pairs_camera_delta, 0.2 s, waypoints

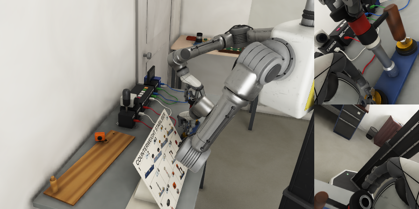R 185 -20 1498, -4 88 48, 84 29 -46, 57, tips 13 14 134, 26 87 136, 7 87 135, -11 43 71. L 150 137 1504, -2 87 48, 61 39 -68, 1, tips 16 -38 135, 20 -62 136, 7 -48 68, -11 -46 60. Base. Camera 1703, 3 -88 -48

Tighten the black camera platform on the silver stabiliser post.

R: position x=+0 y=+1 z=+2 rotation rx=-0.1 ry=+1.1 rz=+0.5 grip=-15 thumb thumb_x=+2 thumb_y=+9 thumb_z=+0 index index_x=+0 index_y=-9 index_z=+0 middle middle_x=+0 middle_y=-9 middle_z=+0 ring ring_x=+0 ring_y=+0 ring_z=+0 | L: position x=-1 y=+10 z=+3 rotation rx=-0.2 ry=+0.1 rz=+0.6 grip=-1 thumb thumb_x=+2 thumb_y=-22 thumb_z=-8 index index_x=+0 index_y=+19 index_z=-8 middle middle_x=+0 middle_y=+0 middle_z=+0 ring ring_x=+0 ring_y=+0 ring_z=+0 | base forward=+0 left=+1 turn_left=+0.0
